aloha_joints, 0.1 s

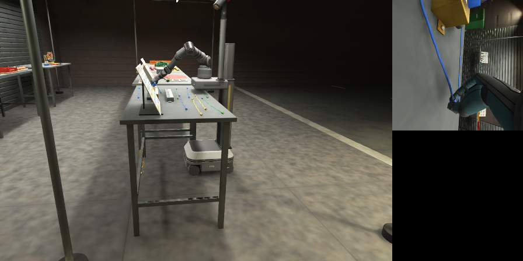R joints 129 -60 124 117 -24 -29 19, 553 -48 861, 29 -56 -77, 89 46 0, 3, tips 13 29 104, 14 50 106, 6 37 53. Torso joints 576. Base. Camera 526 2427 1203, -15 -94 -31, -99 15 2
[2.256, -1.052, 2.161, 2.045, -0.420, -0.514, 0.324, 0.03, 0.013, 0.029, 0.104, 0.014, 0.050, 0.106, 0.006, 0.037, 0.053, 0.576, 0.000, 0.000, 0.000]

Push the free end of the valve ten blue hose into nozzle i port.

[2.276, -0.922, 2.183, 2.073, -0.455, -0.471, 0.266, 0.00, 0.014, 0.038, 0.101, 0.015, 0.040, 0.103, 0.006, 0.037, 0.052, 0.576, 0.000, 0.000, 0.000]
